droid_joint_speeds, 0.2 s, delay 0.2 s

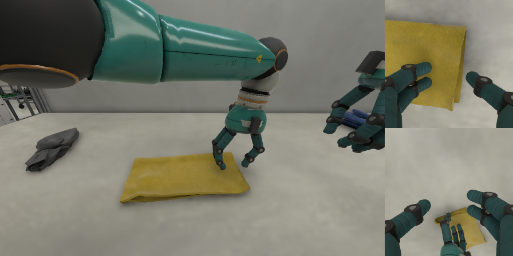R joints 45 68 -22 109 87 -94 -120, 435 -286 938, 4 26 -97, -95 30 4, 49, tips 0 -34 146, 12 32 147, -12 32 147. L joints 86 -1 -62 47 -116 94 -22, 483 -105 833, -1 11 -99, 10 -99 -12, 45, tips 0 32 146, 12 -31 146, -12 -31 147. Torso joints 474. Base. Head 0 25. Camera 200 0 1059, 91 0 -42, 0 -100 0

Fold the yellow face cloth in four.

[0.00, 0.00, 0.00, 0.00, 0.00, 0.00, 0.00, 0.61, 0.000, 0.000, 0.000, 0.000, 0.000, 0.000, 0.000, 0.000, 0.000, 0.00, 0.00, 0.00, 0.00, 0.00, 0.00, 0.00, 0.63, 0.000, 0.000, 0.000, 0.000, 0.000, 0.000, 0.000, 0.000, 0.000, 0.000, 0.000, 0.000, 0.00, 0.00, 0.00]
